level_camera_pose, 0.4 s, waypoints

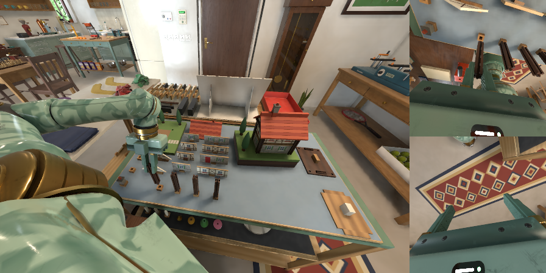R 477 296 -273, 1 100 0, 35 0 94, 110. L -180 384 267, -5 94 -33, 99 0 -16, 16. Base. Head 39 42. Camera 540, 0 67 74, 100 0 0
R619574182501600500535500594110 L455596317495594467599500484016 B500500500 E500500

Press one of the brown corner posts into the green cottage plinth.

L454589342510594468596500529000
